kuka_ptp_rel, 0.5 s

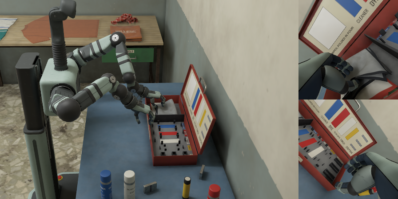R joints 156 65 52 127 70 1 -31, 454 -288 210, 9 2 -100, 100 1 9, 36, tips 13 15 104, 18 63 106, 3 64 105, -11 64 102. L joints 121 5 41 109 54 39 17, 572 90 52, 35 4 -94, -93 -10 -35, 23, tips 13 -21 104, 17 -57 105, 3 -57 105, -11 -57 103. Torso joints 661. Base. Camera 345 -1617 1132, 8 85 -52, 100 -8 3

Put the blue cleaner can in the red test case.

R: GRIP(36.4)
L: PTP_REL {A1 0.74, A2 0.00, A3 0.41, A4 2.01, A5 1.52, A6 0.35, A7 1.97}
L: GRIP(22.9)
